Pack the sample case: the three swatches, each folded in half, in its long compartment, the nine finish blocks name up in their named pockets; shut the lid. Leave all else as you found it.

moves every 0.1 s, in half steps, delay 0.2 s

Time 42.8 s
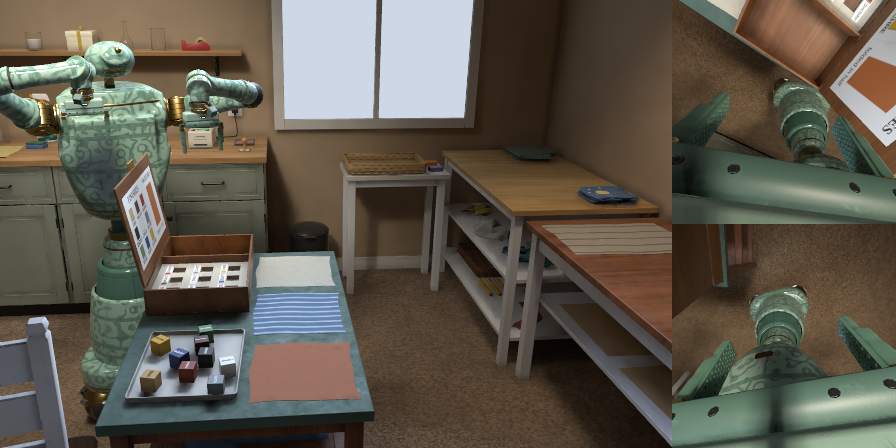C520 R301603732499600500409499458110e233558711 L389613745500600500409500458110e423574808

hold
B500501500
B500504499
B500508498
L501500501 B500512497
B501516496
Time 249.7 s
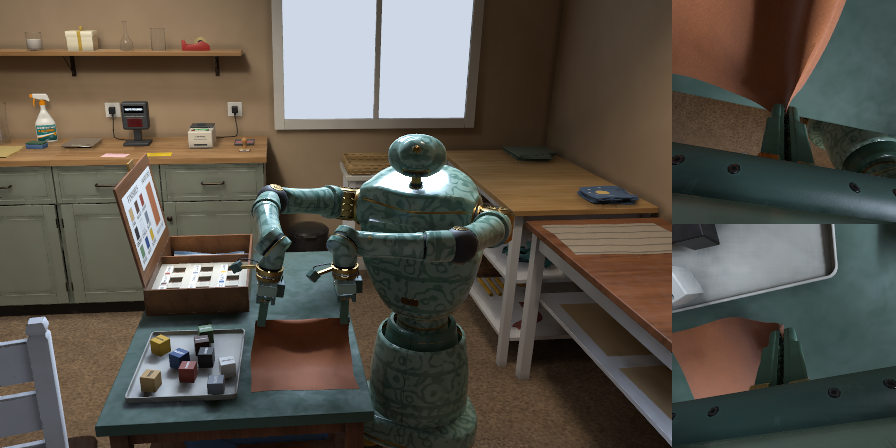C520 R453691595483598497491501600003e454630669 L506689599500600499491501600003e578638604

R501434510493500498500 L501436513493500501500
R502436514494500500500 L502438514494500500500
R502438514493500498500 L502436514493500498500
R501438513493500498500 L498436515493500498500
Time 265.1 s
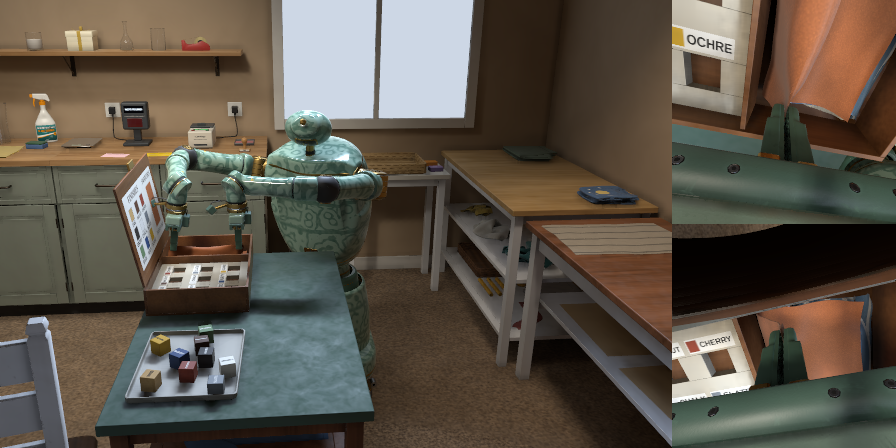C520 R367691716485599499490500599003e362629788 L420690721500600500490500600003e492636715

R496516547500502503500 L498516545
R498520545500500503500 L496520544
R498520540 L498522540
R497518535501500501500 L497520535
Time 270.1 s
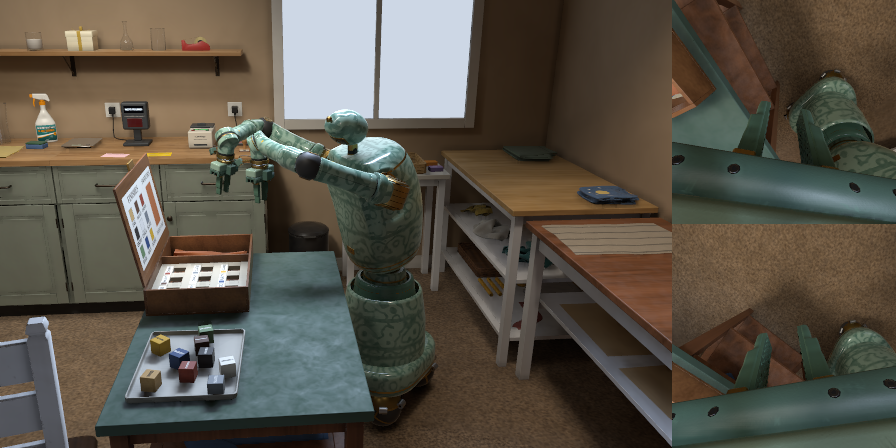C520 R392671819486598510556500583030e426618878 L433670790500600500556499583030e479622734

B486526454
B489521463
B492515474
B495508485
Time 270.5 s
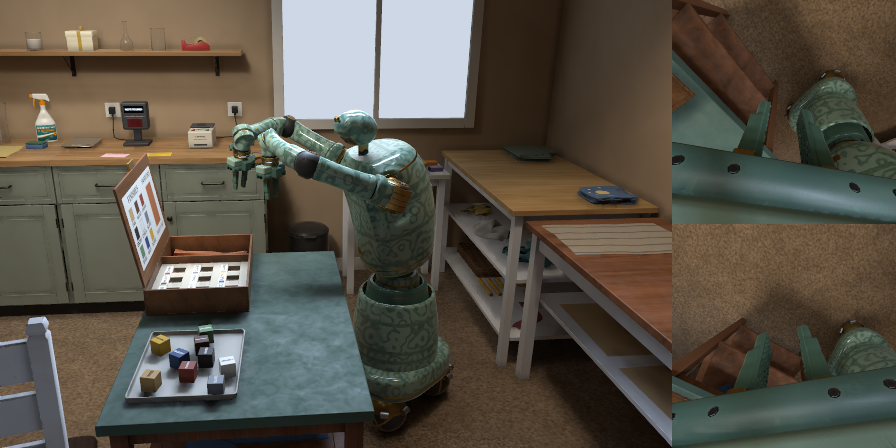C520 R407671836488598512569500572030e454618890 L442670801500600500569499573030e478622738

B498504494
B499504496
B497509492
B495515487
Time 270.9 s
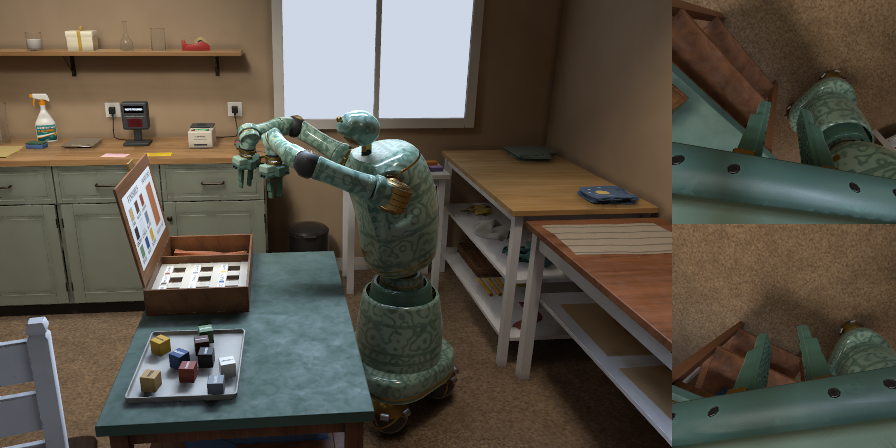C520 R410672839488598513571499570030e458618891 L444670803501600500571499570030e478622739

B493520481
B491525475
B490530470
B488536466
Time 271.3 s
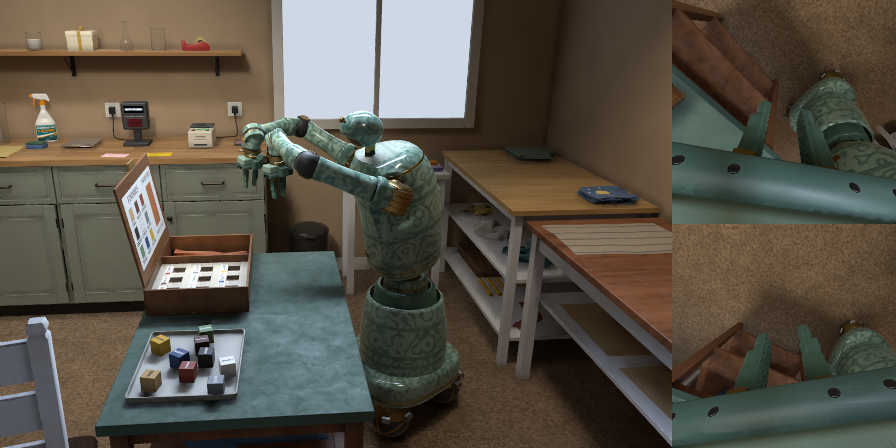C520 R417671840489598513575499566030e468618890 L449670802501600500575499566030e479622737

B486541462
B485546456
B484550452
B483554449
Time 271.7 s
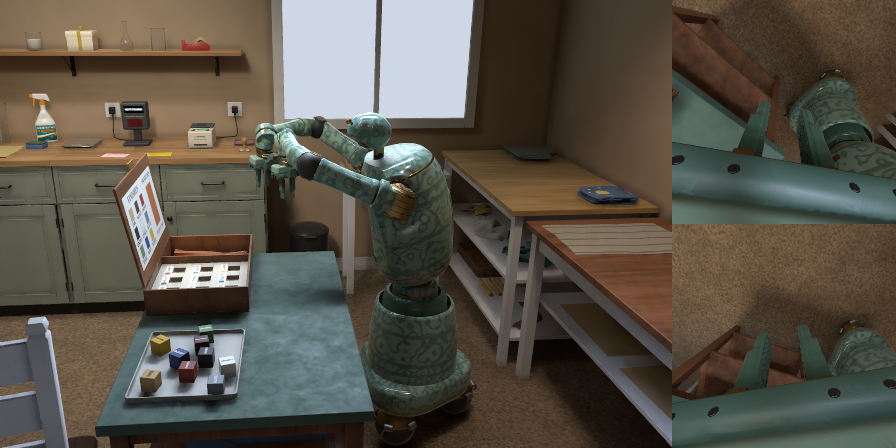C520 R431671842490598515582499557030e488618885 L459670801501600500582499557030e481622732

B482555448
B481558445
B481562441
B480564439
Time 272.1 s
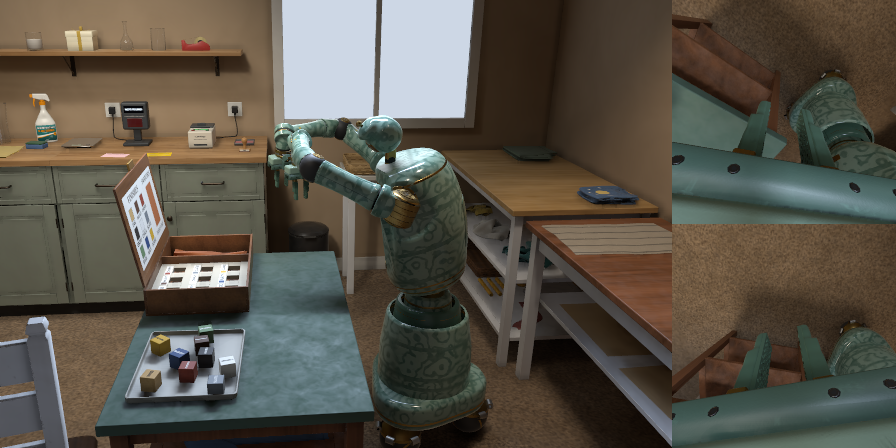C520 R452671842493598516590500543030e515618875 L472670797501600500590499543030e483622725

B480564440
B480565439
B480565439
B479566437
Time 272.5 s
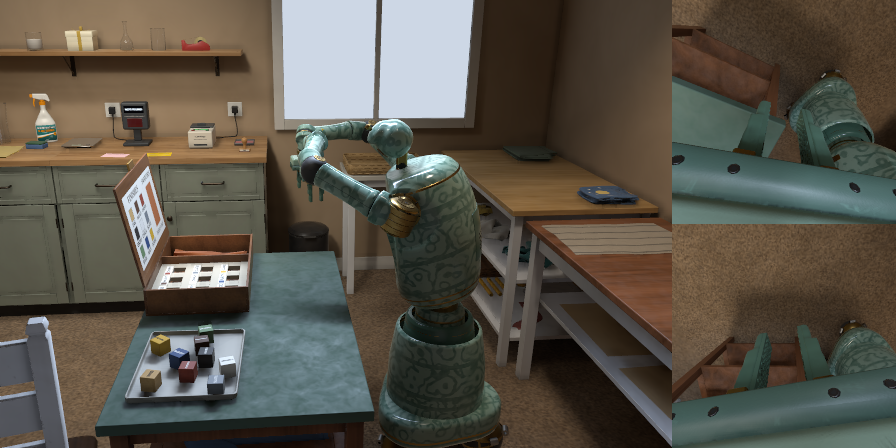C520 R475671837496598517597500526030e543618859 L486670789501600500597499526030e484622717

B480564439
B481562442
B481560443
B481559444
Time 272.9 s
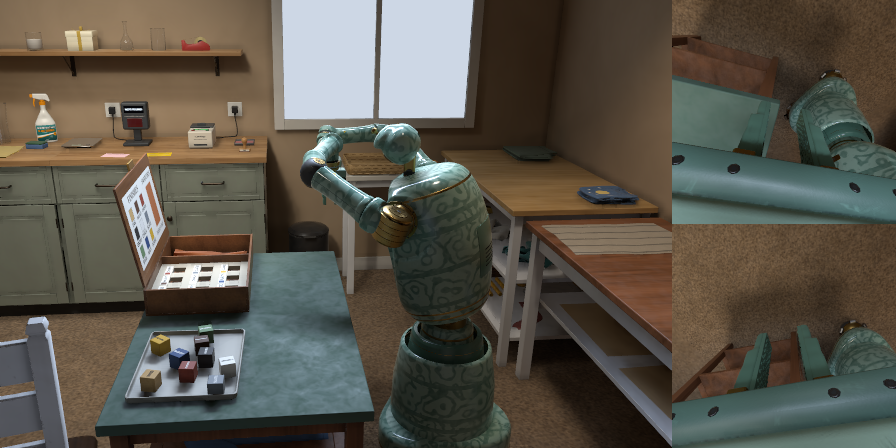C520 R497671828499598518600500507030e567618837 L499670779501600500600499508030e484622708

B483555448
B484552451
B484548454
B485543459
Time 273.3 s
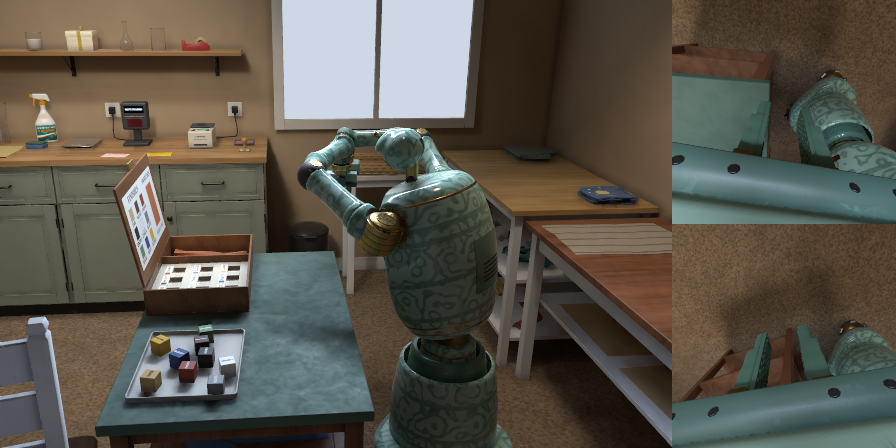C520 R514671818502598517600500491030e585618815 L509670768501600500600499491030e482622701

B487540462
B489534467
B490529472
B491524477
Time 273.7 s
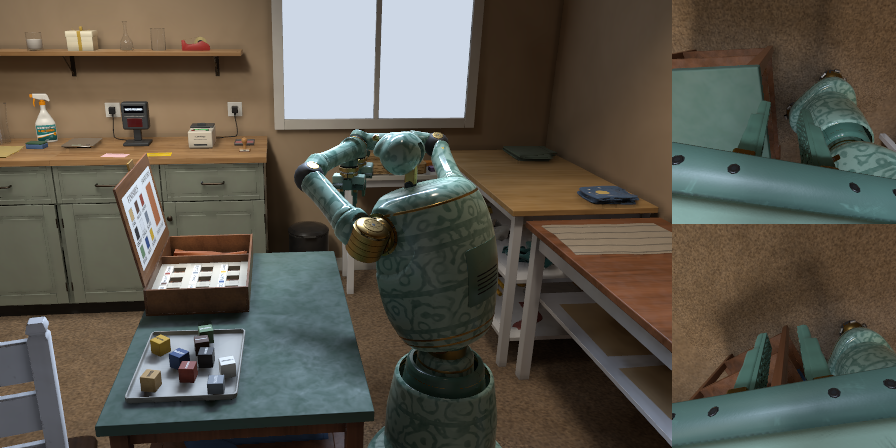C520 R525671808504598517598500479030e596618797 L514670760501600500598499480030e480622696

B493519482
B496513488
B498507493
hold
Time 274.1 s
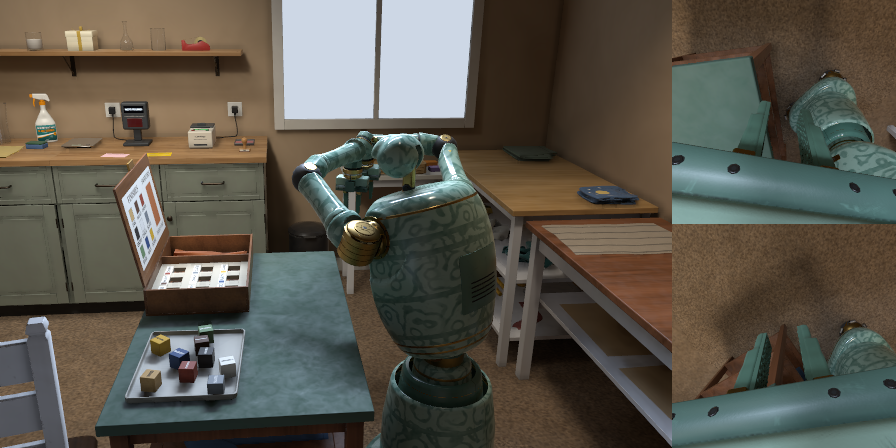C520 R530671803505598517597500474030e600618788 L517670755501600500597499474030e479622694

hold
hold
hold
L487498482500494500500
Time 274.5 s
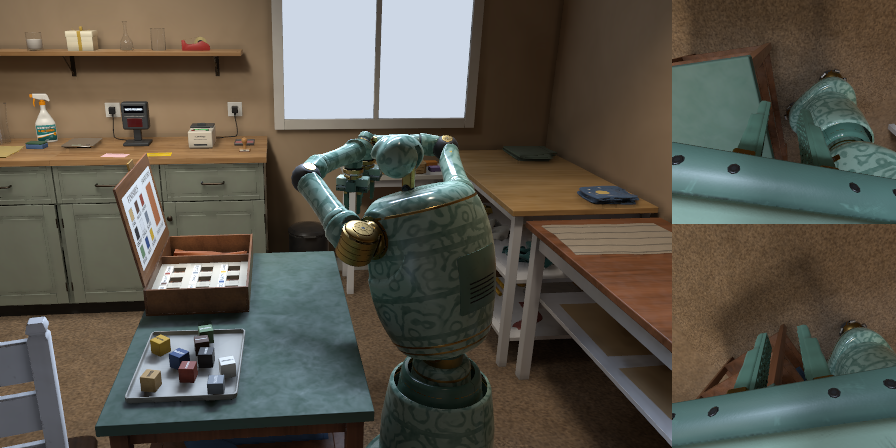C520 R531671803505598517596499473030e601618787 L517670755501600500597499474030e479622694

L469496463501486501500
L453496445503478500500
L444496432503474500503
L441494426503472500500
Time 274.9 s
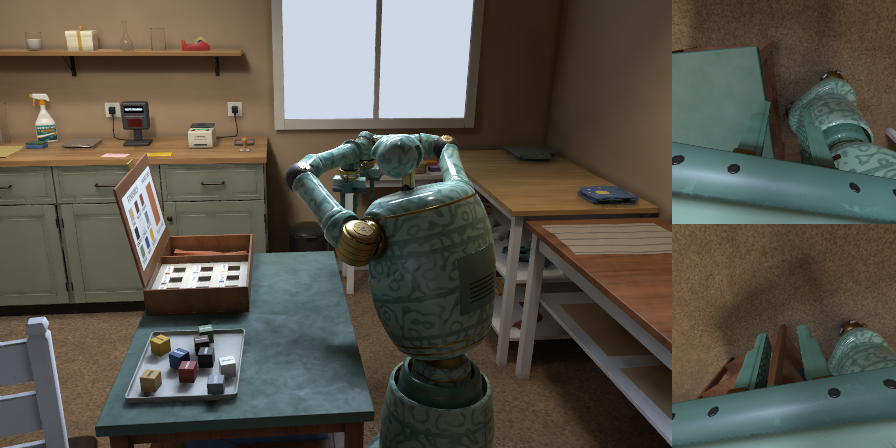C520 R531671803505598517596499473030e601618787 L511670748500600501599500483030e471620687

L441494426500472500500
L443496425500472500500
L442496423500470500500
L443496422501470501500
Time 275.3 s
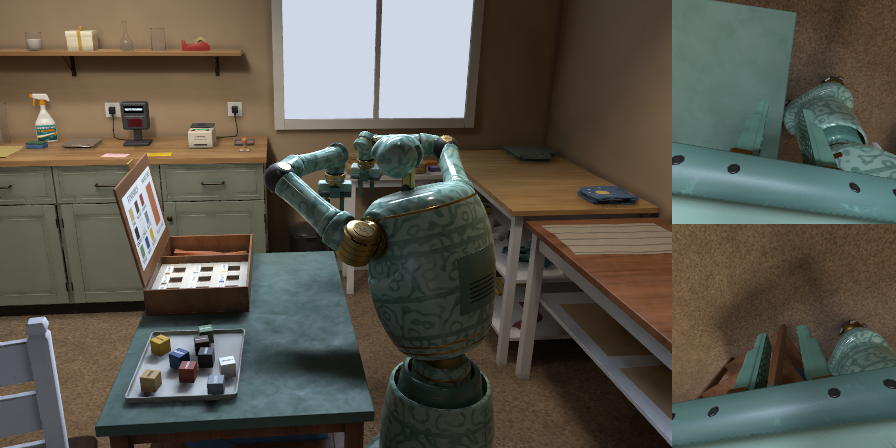C520 R531671803505598517596499473030e601618787 L498669733500600503600500504033e458616671

L446496425501472501500
L444498424500472500500
L447498424500472500503
L449498422501472501500
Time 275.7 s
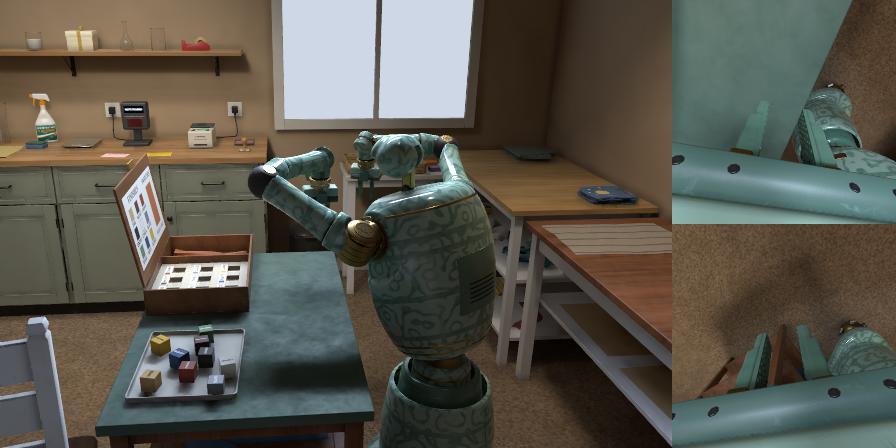C520 R531671803505598517596499473030e601618787 L485669716498600505597500526033e449615651

L447498421501470501500
L449498422501470501500e485520409
L450498421501470501500e492522408
L450500421501468501500
